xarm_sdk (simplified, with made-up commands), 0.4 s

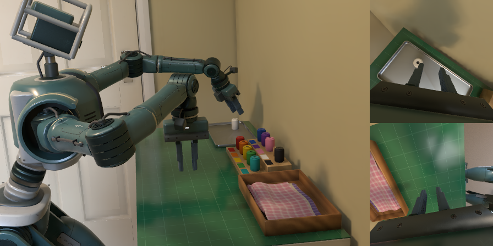R 380 -260 133, 0 0 -100, -100 1 0, 24. L 650 447 94, 46 19 -87, 38 -93 0, 39. Base. Camera 262 -1543 582, 9 96 -25, 99 -11 -6
right.set_servo_cartesian([379.7, -260.5, 132.6, 179.9, 0.2, -90.6])
right.set_gripper_position(186)
left.set_servo_cartesian([649.6, 446.5, 94.4, -179.9, -29.8, 22.2])
left.set_gripper_position(302)
base.move(0.0, 0.0, 0.0)

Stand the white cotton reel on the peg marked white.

right.set_servo_cartesian([380.0, -260.1, 132.8, 179.9, 0.2, -90.6])
left.set_servo_cartesian([653.5, 488.9, 85.4, -179.9, -29.8, 24.2])
